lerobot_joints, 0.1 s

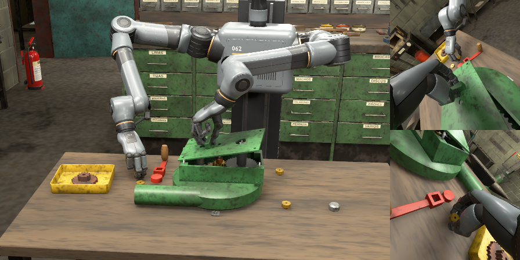R joints 76 93 -104 114 91 -18 -2, 544 -333 18, 0 0 -100, 82 57 0, 17, tips 17 32 123, 25 66 124, 6 64 124, -13 42 57. L joints 96 35 -82 81 116 -57 -28, 580 -89 168, -2 11 -99, -3 99 11, 9, tips 14 -36 122, 25 -61 124, 6 -63 126, -14 -43 56. Torso joints 580. Base. Camera 1935 142 763, -91 -18 -38, -20 98 0
{"right_j1.pos": 75.5, "right_j2.pos": 92.5, "right_j3.pos": -104.2, "right_j4.pos": 113.5, "right_j5.pos": 91.2, "right_j6.pos": -18.2, "right_j7.pos": -1.8, "right_grip.pos": 18, "right_thumb_x.pos": 16.9, "right_thumb_y.pos": 31.6, "right_thumb_z.pos": 122.8, "right_index_x.pos": 25.2, "right_index_y.pos": 65.9, "right_index_z.pos": 124.3, "right_middle_x.pos": 5.6, "right_middle_y.pos": 64.2, "right_middle_z.pos": 124.1, "right_ring_x.pos": -13.5, "right_ring_y.pos": 42.2, "right_ring_z.pos": 56.8, "left_j1.pos": 96.0, "left_j2.pos": 34.8, "left_j3.pos": -82.5, "left_j4.pos": 81.4, "left_j5.pos": 116.4, "left_j6.pos": -57.0, "left_j7.pos": -28.0, "left_grip.pos": 9, "left_thumb_x.pos": 13.9, "left_thumb_y.pos": -36.5, "left_thumb_z.pos": 122.2, "left_index_x.pos": 24.7, "left_index_y.pos": -60.5, "left_index_z.pos": 124.1, "left_middle_x.pos": 5.6, "left_middle_y.pos": -62.6, "left_middle_z.pos": 125.8, "left_ring_x.pos": -13.6, "left_ring_y.pos": -42.9, "left_ring_z.pos": 56.3, "t1.pos": 580.1, "forward.pos": 0.0, "left.pos": 0.0, "turn_left.pos": 0.0}

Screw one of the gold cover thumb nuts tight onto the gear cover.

{"right_j1.pos": 75.6, "right_j2.pos": 92.5, "right_j3.pos": -104.2, "right_j4.pos": 113.6, "right_j5.pos": 91.0, "right_j6.pos": -18.3, "right_j7.pos": -1.5, "right_grip.pos": 2, "right_thumb_x.pos": 19.8, "right_thumb_y.pos": 54.3, "right_thumb_z.pos": 114.5, "right_index_x.pos": 24.3, "right_index_y.pos": 52.2, "right_index_z.pos": 120.2, "right_middle_x.pos": 5.6, "right_middle_y.pos": 52.6, "right_middle_z.pos": 119.5, "right_ring_x.pos": -13.3, "right_ring_y.pos": 41.5, "right_ring_z.pos": 57.2, "left_j1.pos": 95.1, "left_j2.pos": 36.5, "left_j3.pos": -82.4, "left_j4.pos": 83.5, "left_j5.pos": 115.7, "left_j6.pos": -54.4, "left_j7.pos": -27.8, "left_grip.pos": 0, "left_thumb_x.pos": 28.9, "left_thumb_y.pos": -84.4, "left_thumb_z.pos": 89.2, "left_index_x.pos": 22.7, "left_index_y.pos": -30.5, "left_index_z.pos": 108.1, "left_middle_x.pos": 5.6, "left_middle_y.pos": -32.3, "left_middle_z.pos": 105.7, "left_ring_x.pos": -13.5, "left_ring_y.pos": -42.9, "left_ring_z.pos": 56.2, "t1.pos": 580.2, "forward.pos": 0.0, "left.pos": 0.0, "turn_left.pos": 0.0}
